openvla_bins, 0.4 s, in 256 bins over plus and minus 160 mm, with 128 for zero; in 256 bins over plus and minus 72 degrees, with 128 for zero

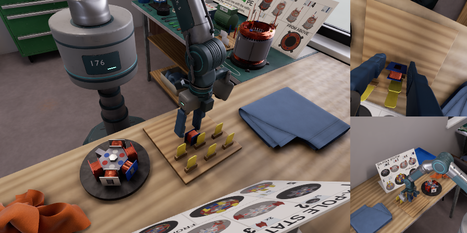R 64 29 685, -4 70 71, 82 -39 42, 53. Camera 1358, 3 -70 -71

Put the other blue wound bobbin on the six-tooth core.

126 134 132 128 128 128 151
